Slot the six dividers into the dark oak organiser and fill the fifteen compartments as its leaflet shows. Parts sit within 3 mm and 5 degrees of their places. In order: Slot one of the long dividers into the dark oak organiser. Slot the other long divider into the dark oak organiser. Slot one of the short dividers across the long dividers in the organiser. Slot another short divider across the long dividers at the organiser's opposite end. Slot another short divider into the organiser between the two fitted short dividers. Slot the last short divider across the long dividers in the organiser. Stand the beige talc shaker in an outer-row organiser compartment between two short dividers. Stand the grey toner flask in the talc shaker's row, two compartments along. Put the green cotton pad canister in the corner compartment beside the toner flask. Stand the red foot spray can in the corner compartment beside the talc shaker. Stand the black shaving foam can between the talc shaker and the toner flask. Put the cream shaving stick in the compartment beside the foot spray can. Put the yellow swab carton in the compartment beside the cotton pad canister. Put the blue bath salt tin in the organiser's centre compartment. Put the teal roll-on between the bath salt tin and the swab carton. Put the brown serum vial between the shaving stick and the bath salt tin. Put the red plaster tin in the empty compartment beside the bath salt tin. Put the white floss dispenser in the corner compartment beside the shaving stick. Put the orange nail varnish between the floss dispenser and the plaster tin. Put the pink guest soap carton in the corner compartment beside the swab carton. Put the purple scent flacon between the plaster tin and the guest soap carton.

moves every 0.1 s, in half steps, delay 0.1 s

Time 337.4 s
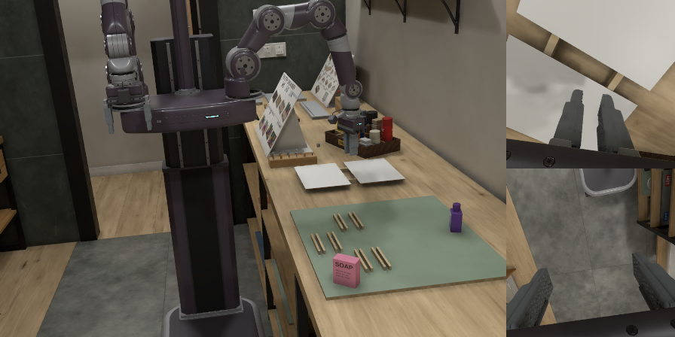C520 R407598613500600500599500512094e397493657 L578654696501600499457501590021e552532688

B560501497
B561502497
B557501497
B550501498
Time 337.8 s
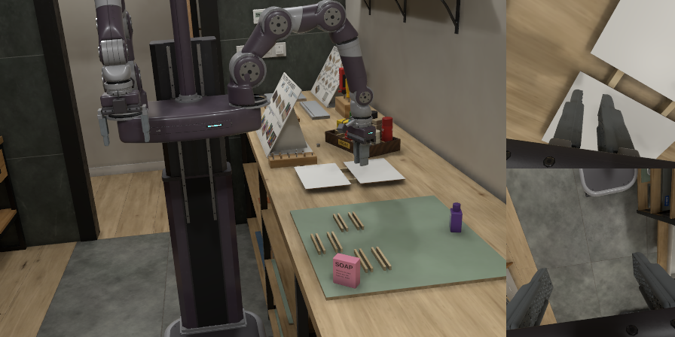C520 R410598586500600501599500511094e400493633 L582654668501600500458500591021e556532662

B539501498
B525501498
B511500499
hold
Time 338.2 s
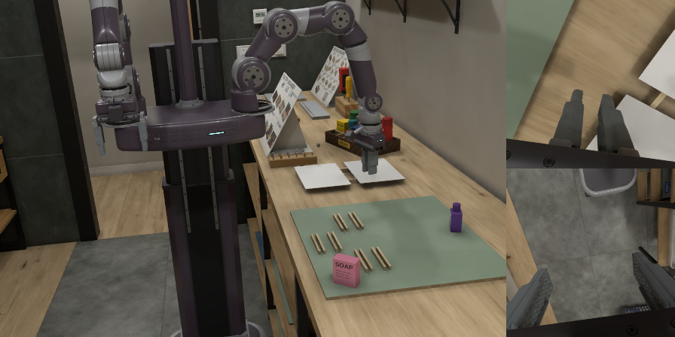C520 R412599571500600502599500510094e402493622 L584654652500600500459500591021e557532650

hold
L498498500
hold
hold
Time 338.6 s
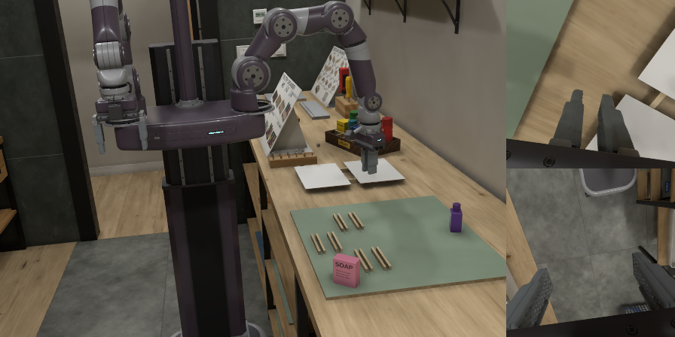C520 R412598573500600501599500510094e402493621 L584654654501600500459501591021e557532650

hold
hold
hold
hold
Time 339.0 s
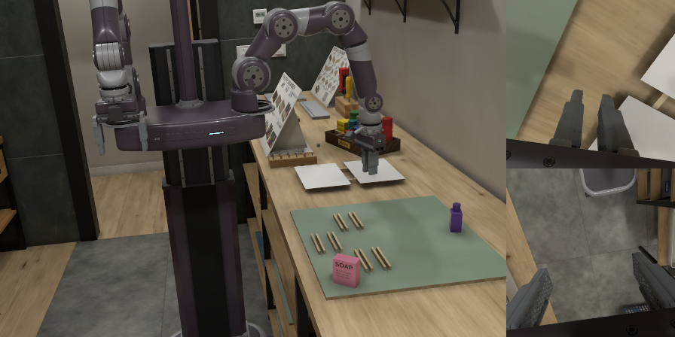C520 R412598572500600501599500510094e402493621 L584654653500600500459500591021e557532650

hold
L502480477500498500500
L503462451500496500500
L502464422500494500500
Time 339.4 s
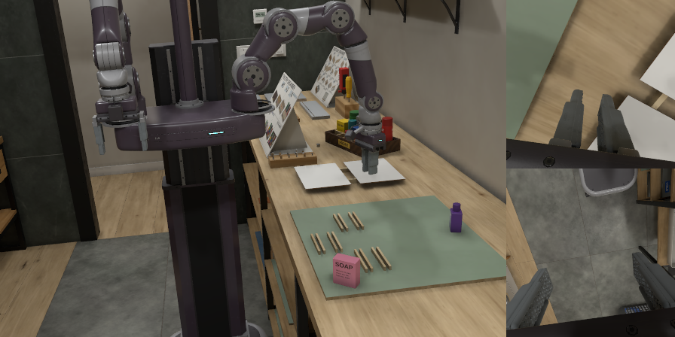C520 R412598573500600501599500510094e402493622 L584651650501600500458500591021e556529646

L500476400500492500500
L496486391500490500500
L489492388500488500500
L483492387498486500500
